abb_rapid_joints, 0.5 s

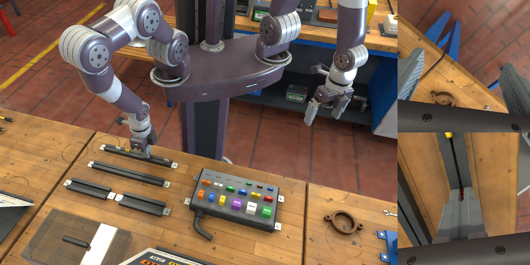R joints 54 37 46 125 0 -28 -110, 156 -320 36, 0 0 -100, -83 55 0, 4. L joints 14 1 34 121 0 24 -14, 318 252 216, 0 0 -100, 0 100 0, 94. Torso joints 831. Base. Camera 816 -320 855, -64 20 -74, 29 96 0
T_ROB_R: MoveAbsJ [54.1,37.3,46.0,124.7,-0.3,-28.1,-110.3], vmax, fine, tool0;
T_ROB_R: g_MoveTo 4.1;
T_ROB_L: MoveAbsJ [13.8,1.5,33.5,121.0,0.0,24.0,-13.8], vmax, fine, tool0;
T_ROB_L: g_MoveTo 94.0;
Set_torso [831.2];
Set_base [0.0,0.0,0.0];

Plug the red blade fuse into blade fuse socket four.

T_ROB_R: MoveAbsJ [51.8,30.7,43.6,130.7,-0.2,-25.1,-107.9], vmax, fine, tool0;
T_ROB_R: g_MoveTo 0.1;
T_ROB_L: MoveAbsJ [13.9,1.5,33.6,121.0,0.0,24.0,-13.9], vmax, fine, tool0;
